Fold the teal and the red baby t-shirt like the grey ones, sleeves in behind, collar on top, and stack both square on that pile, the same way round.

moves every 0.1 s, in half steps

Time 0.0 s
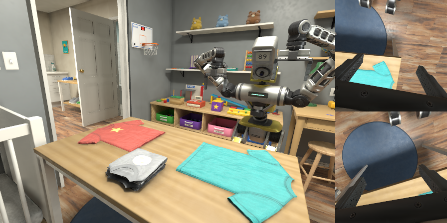C515 R574536508500600500576500435110e563493578 L641513446500600500576500435110e709481457

hold
B501500496
B504500486
B509500473
B513500459
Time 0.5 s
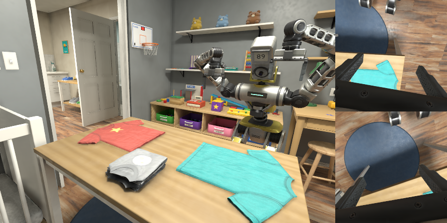C515 R570536512500600500572500431110e564493581 L634513446500600500572500431110e704481454

R497500501 B517499447
R499500502 L497500501 B519499438
B521498432
B523498427
R499500502 B524498425
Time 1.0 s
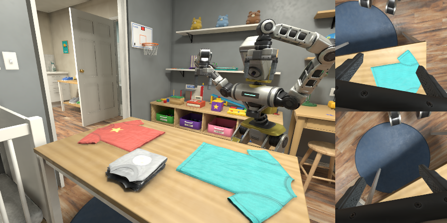C515 R557536530500600500553500415110e567493598 L603513450500600500553500415110e674481441

B523499426
B521499430
B519499437
B517499446
B514499457
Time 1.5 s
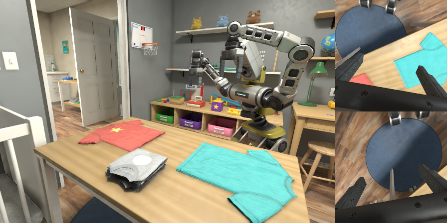C515 R549536549500600500531500405110e576494614 L575513461500600500531500405110e640481435

R501500498 B509500469
B505500483
R502500496 L503500497 B503500498
B508500516
B517500533
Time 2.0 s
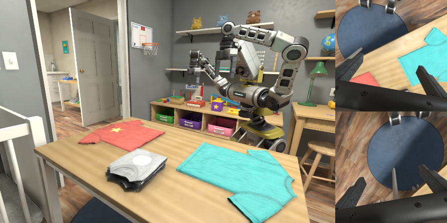C515 R546536549500600500530500405110e576493616 L570513461500600500530500405110e632481434

B527501549
R496500498 B533502559
R499500497 L501500498 B535502564
B534502563
B530502556
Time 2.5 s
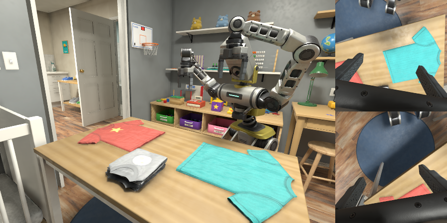C515 R529536522500600500548500412110e543493592 L571513441500600500549500413110e638481427

B524501544
B514500527
hold
R500498504 L501498503
L499500502
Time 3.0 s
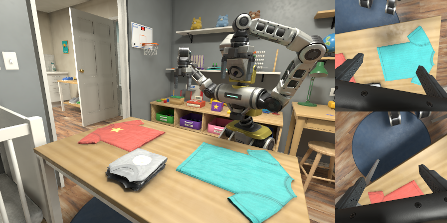C515 R524536510500600500556500417110e532493581 L573513433500600500556500417110e640481425

hold
hold
hold
R508512488500514500494 L508518502500486500494e510508487
R515524478500530500489 L516538503500470500489e520516476
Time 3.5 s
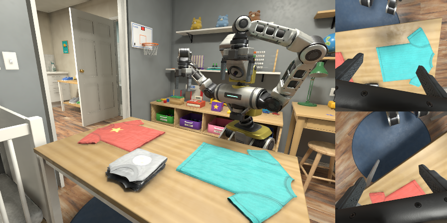C515 R525537509500600500550500413099e532493580 L573516433500600500562500421100e641482424

R520528472500534500500e497496479 L522546501500466500500e522520471
R519526473500534500494e489502477 L521544503500466500494e520522472
R517526473500534500500 L519544502500464500500e518524471
R517528473500536500494 L519544502500464500494e517524473
R517528473500536500500 L519544502500466500500e516526474
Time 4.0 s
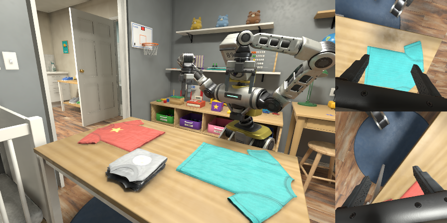C515 R529545501500600500519500402087e531491574 L579528434500600500584500446087e646488416

R517528473500534500495 L518544504502466501495e514526474
R517526473500534500500 L521544503502466501500e514528474
R519526473500534500494 L521544503500466500494e514526475
R519528473498534499500e496498474 L519544502500466500500e515522483
R517528473497534501494e488506473 L519544502500464500494e515522483
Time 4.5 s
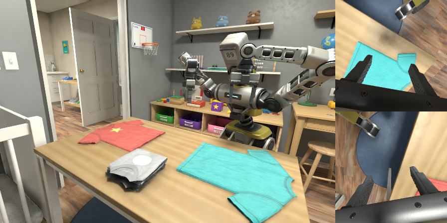C515 R534552494501600500486500401070e532489566 L584540434500600500597500475070e650495410

R517526473500534500500 L519544502501464498500e511528481
R517526473500534500495 L519544502500466500495e509530480
R517528473500536500500 L519544502500466500500
R517528473500534500494 L520542505500466500494
R517526473500534500500 L520544505500464500500e515522487
